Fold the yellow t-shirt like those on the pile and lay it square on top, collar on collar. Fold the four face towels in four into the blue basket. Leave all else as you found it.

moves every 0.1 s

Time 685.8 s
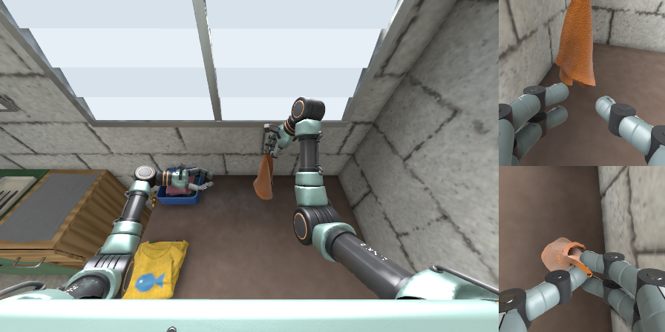C549 R521617371463591520504480598000t500496641i512506644m488506644e544606291 L458644355592534519520500402024t500521646i512480646m488480647e413620264 E500550

hold
hold
hold
hold
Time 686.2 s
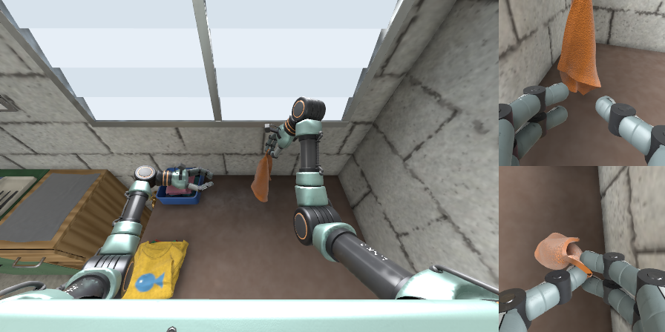C549 R521617371463591520504480598000t500496641i512506644m488506644e544606291 L457644355592534519520500402024t500521646i512480646m488480647e413620264 E500550

hold
hold
hold
hold
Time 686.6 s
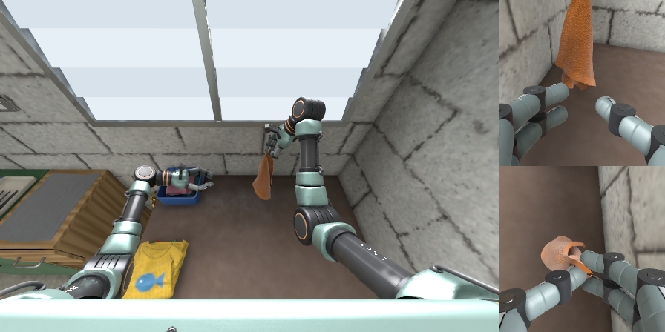C549 R521617371463591520504480598000t500496641i512506644m488506644e544606291 L458644355592534519520500402024t500521646i512480646m488480647e413620264 E500550

hold
hold
hold
hold
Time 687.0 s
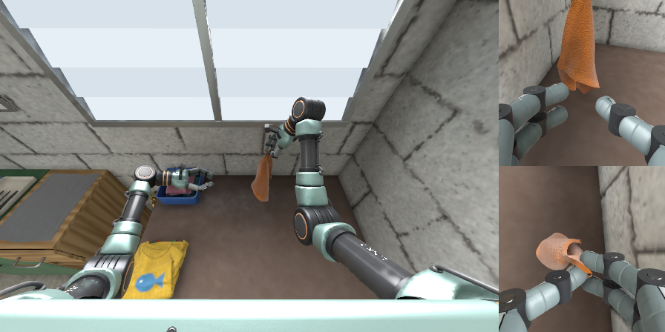C549 R521617371463591520504480598000t500496641i512506644m488506644e544606291 L458644355592534519520500402024t500521646i512480646m488480647e413620264 E500550

hold
hold
hold
hold
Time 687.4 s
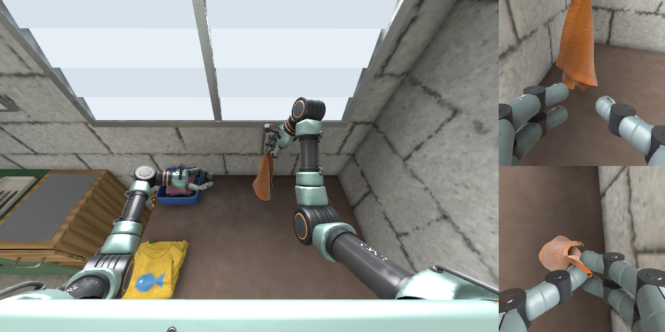C549 R521617371463591520504480598000t500496641i512506644m488506644e544606291 L458644355592534519520500402024t500521646i512480646m488480647e413620264 E500550

hold
hold
hold
hold
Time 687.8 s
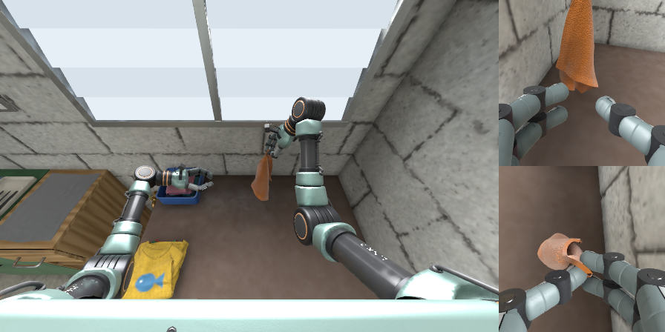C549 R521617371463591520504480598000t500496641i512506644m488506644e544606291 L458644355592534519520500402024t500521646i512480646m488480647e413620264 E500550

hold
hold
hold
hold
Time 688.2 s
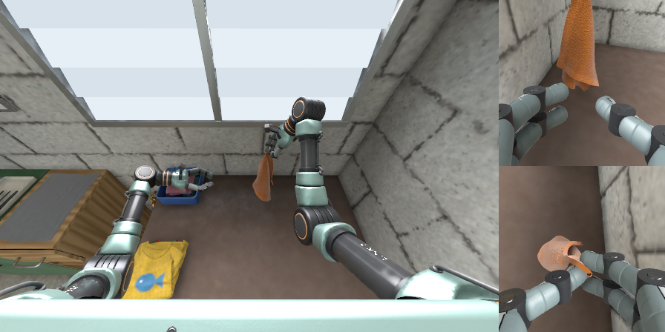C549 R521617371463591520504480598000t500496641i512506644m488506644e544606291 L458644355592534519520500402024t500521646i512480646m488480647e413620264 E500550

hold
hold
hold
hold
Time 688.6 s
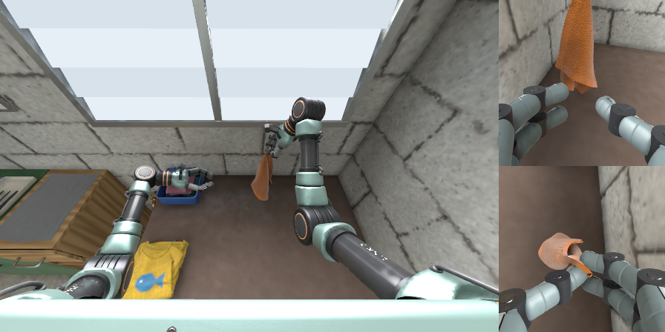C549 R521617371463591520504480598000t500496641i512506644m488506644e544606291 L458644355592534519520500402024t500521646i512480646m488480647e413620264 E500550

hold
hold
hold
hold
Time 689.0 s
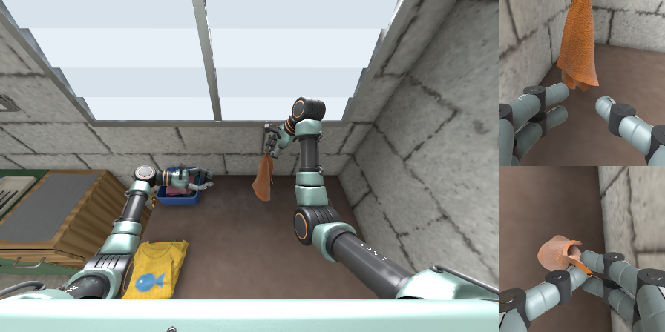C549 R521617371463591520504480598000t500496641i512506644m488506644e544606291 L458644355592534519520500402024t500521646i512480646m488480647e413620264 E500550

hold
hold
hold
hold
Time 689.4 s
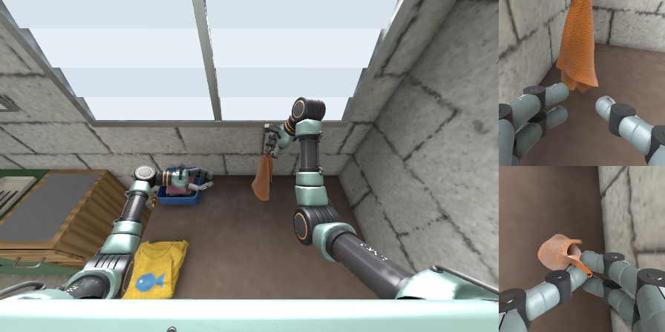C549 R521617371463591520504480598000t500496641i512506644m488506644e544606291 L458644355592534519520500402024t500521646i512480646m488480647e413620264 E500550

hold
hold
R500499499503493498500 L503501500t500501500i500499500m500499500
R499499500506486497500 L506504502
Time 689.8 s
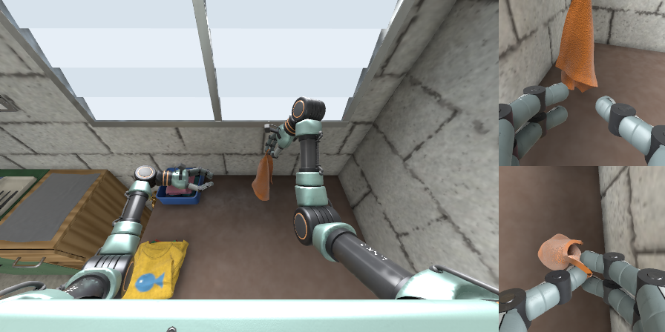C549 R521617371463591520501478598000t500496641i512506644m488506644e544606291 L458645355592534519520500402024t500521646i512480646m488480647e413620264 E500550

R499499500508483497500 L507505503
R499499500508483497500 L507505503
R499499500508483497500 L507505502501501500500
R499499500508483496500 L508506502
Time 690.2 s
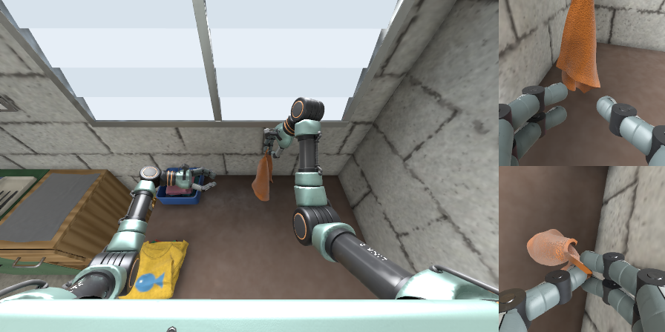C549 R520617371462590521473467590000t500496641i512506644m488506644e543606291 L461648357592534518519501402026t500522646i512479646m488479647e416620267 E500550

R499499500508483496500 L508505502500501499500
R499499499507483496500 L507505502
R499499500507483497500 L507505501
R499499500508483497500 L508505501
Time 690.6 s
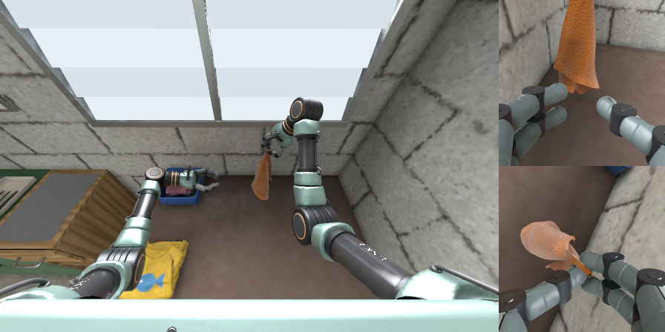C549 R519617372462590521453461579000t500496641i512506644m488506644e543606291 L463650358593533518519500402026t500522646i512479646m488479647e419620269 E500550

R499499500508483496500i500482491 L509505501500501500500
R499499499508483496500 L509505501
R499499500508483496500 L509504501
R499499500507483497500t500521487 L509504501500501500500
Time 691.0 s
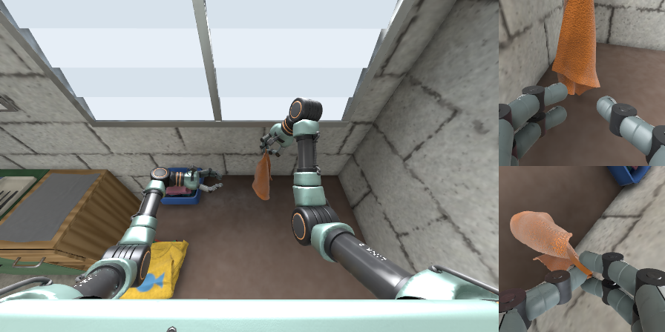C549 R519617372462590522433456560000t500496641i512506644m488506644e543606291 L467652359593533517518500402026t500522646i512479646m488479647e421620270 E500550

R498499500507483497500 L509504500
R499499500508484496500 L509505500501501500500
R499499499508484496500 L510504500
R498499499508483496500i500482490m500481490 L510504500500501499500
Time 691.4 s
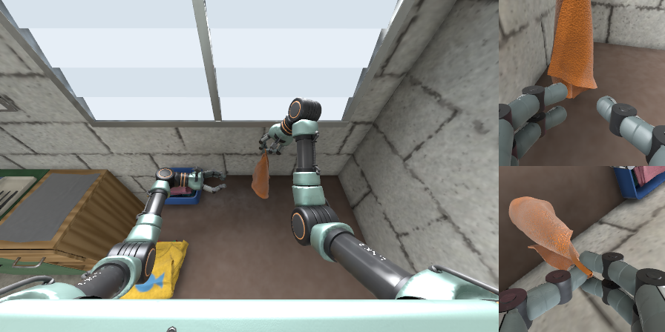C549 R518618373461589523419455537000t500496641i512506644m488506644e542606291 L470655359593533516516501401026t500522646i512479646m488479647e424620272 E500550

R498499499508483496500 L510504500
R499499500508483496500 L510504500500502500500
R499499500508483496500 L511504499
R499499500508483496500 L511503499500502500500
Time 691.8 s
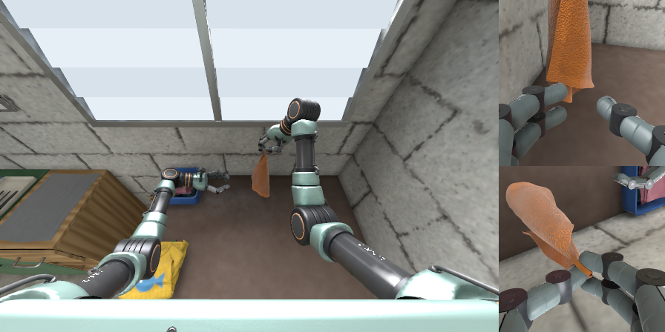C549 R517618373461589523410458511000t500496641i512505644m488505644e542606291 L474657360594532513514500401026t500522646i512479646m488479647e427619274 E500550

R499499500508483496500 L511504499
R499499500508484496500 L511503499500501500500
R498499500508484496500 L511504498500501500500
R498499499507483496500 L511503498500502500500
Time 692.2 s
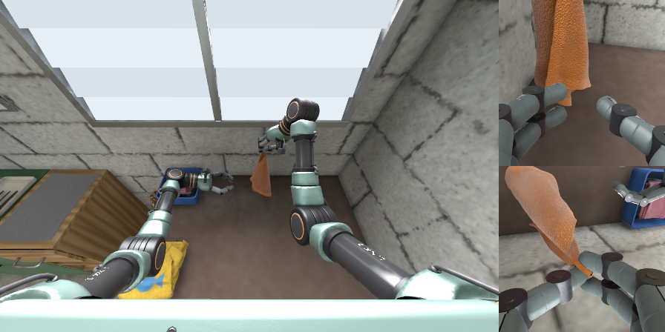C549 R516618374460589524408463485000t500496641i512505644m488505644e541605291 L479659360594532512512500401026t500522646i512479646m488479647e430619276 E500550

R499499499507483496500 L511503498
R499499500507484497500 L511502498500502499500
R500499500505490498500 L507501499
hold
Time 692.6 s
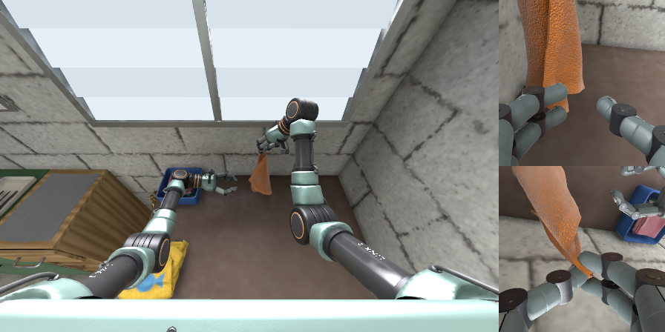C549 R515618374460588523412470463000t500497641i512505644m488505644e541605291 L483660359595531509510500400026t500522646i512479646m488479647e432618278 E500550

hold
L500499498
hold
hold
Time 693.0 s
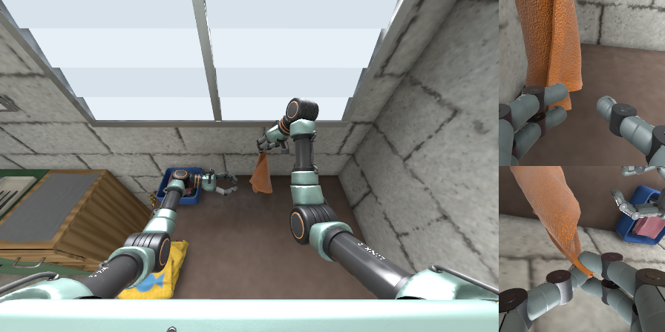C549 R515618374460588524412470463000t500497641i512505644m488505644e542605291 L483660359595531509510500400026t500522646i512479646m488479647e432618278 E500550

hold
hold
hold
hold
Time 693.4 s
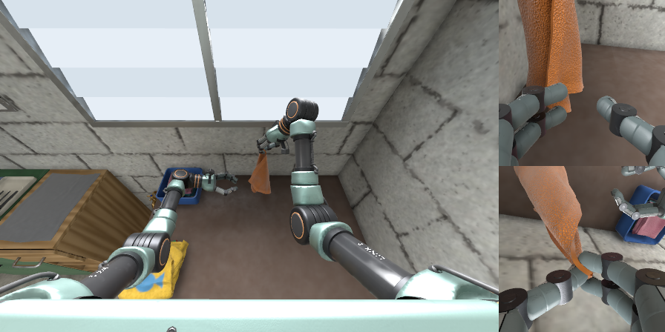C549 R515618374460588524412470463000t500497641i512505644m488505644e541605291 L483660359595531509510500400026t500522646i512479646m488479647e432618278 E500550

hold
hold
hold
hold
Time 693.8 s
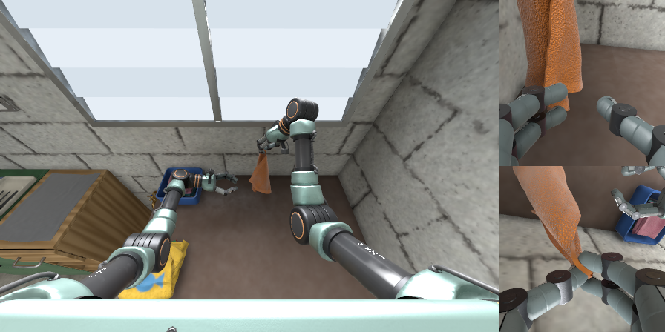C549 R515618374460588524412470463000t500497641i512505644m488505644e541605291 L483660359595531509510500400026t500522646i512479646m488479647e432618278 E500550

hold
hold
hold
hold
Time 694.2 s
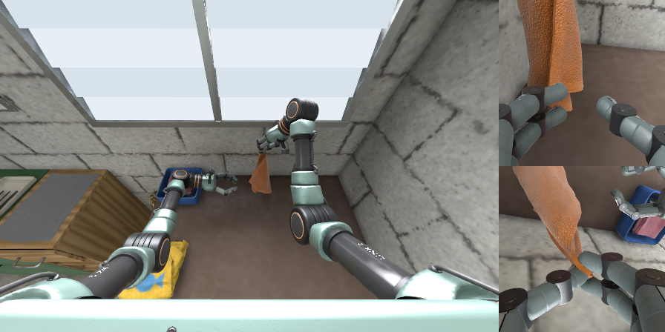C549 R515618374460588524412470463000t500497641i512505644m488505644e542605291 L483660359595531509510500400026t500522646i512479646m488479647e432618278 E500550

hold
hold
hold
hold
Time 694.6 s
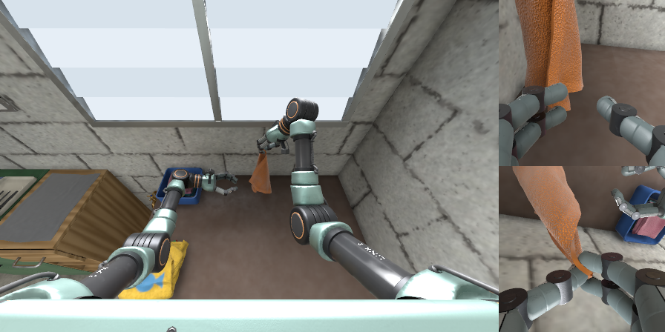C549 R515618374460588524412470463000t500497641i512505644m488505644e542605291 L483660359595531509510500400026t500522646i512479646m488479647e432618278 E500550

hold
hold
hold
hold
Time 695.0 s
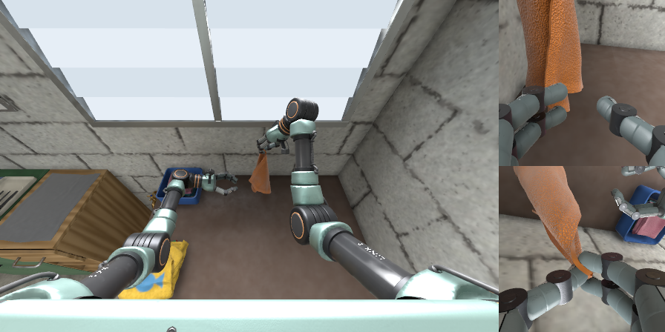C549 R515618374460588524412470463000t500497641i512505644m488505644e542605291 L483660359595531509510500400026t500522646i512479646m488479647e432618278 E500550

hold
hold
hold
hold
R500498498503494499500 L501500500500500501500
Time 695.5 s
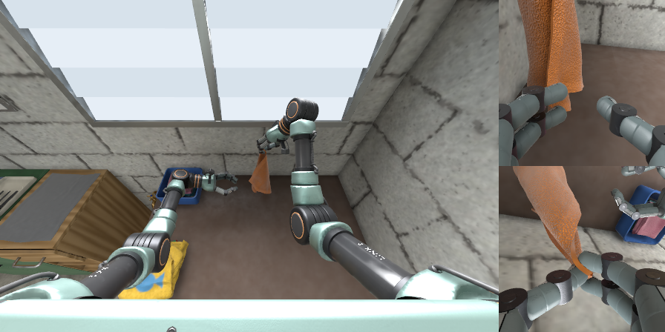C549 R515618374460588524412470462000t500497641i512505644m488505644e542605291 L483660359595531509510500400026t500522646i512479646m488479647e432618278 E500550

R500498498505489497500 L501502502
R501498498506487496500 L502502504500500501500
R500497498506487496500 L502502504
R500497498506487497500 L502502504500500501500
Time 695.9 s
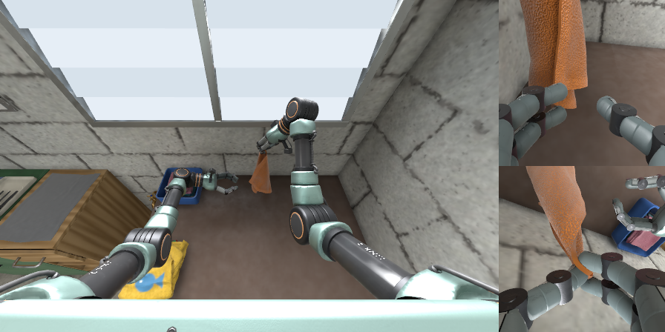C549 R515617374460589523420478444000t500497641i512505644m488505644e541605291 L483662361594532509510500400026t500522646i512479646m488479647e433616280 E500550

R500497498506487497500 L501502503500499502500
R501498498506487497500 L501502503
R501497498506487497500 L501502503
R501497498506487496500 L502502504500500501500
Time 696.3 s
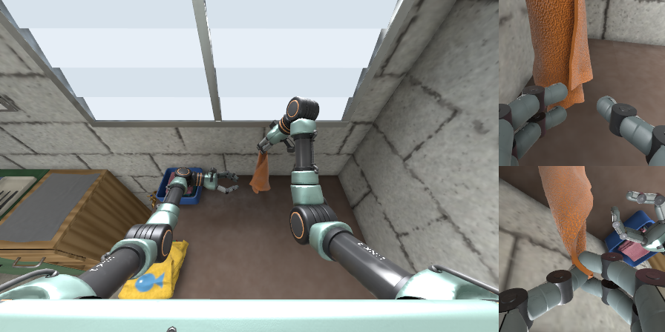C549 R515616374459588523431487429000t500497641i512505644m488505644e541605291 L483663363594534510511500401026t500522646i512479646m488479647e434615283 E500550

R500498498506488496500 L502502503
R500499498504492498500 L501501502
hold
hold
